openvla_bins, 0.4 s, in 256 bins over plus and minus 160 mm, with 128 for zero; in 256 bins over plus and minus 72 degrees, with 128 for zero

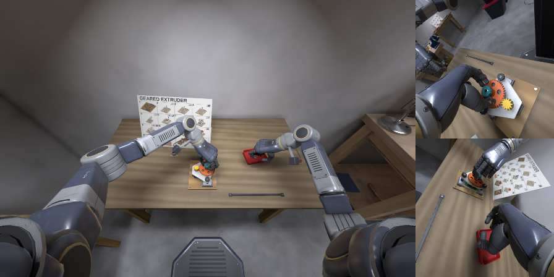R 248 102 707, -1 64 77, -94 -26 21, 11, tips 17 29 107, 18 65 108, 6 44 74, -10 40 66, -21 39 59. L -4 129 711, -1 64 77, -84 -42 34, 35, tips 15 -22 124, 24 -72 126, 6 -72 125, -10 -40 66, -21 -39 60. Base. Head 0 50. Camera 733, 0 -64 -77

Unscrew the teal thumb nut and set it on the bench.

129 128 128 128 128 128 29 128 128 128 128 128 128 128 128 128 128 128 128 128 128 128 128 129 130 127 155 159 94 128 128 128 128 128 128 128 128 128 128 128 128 128 128 128 128 128 128 128 128
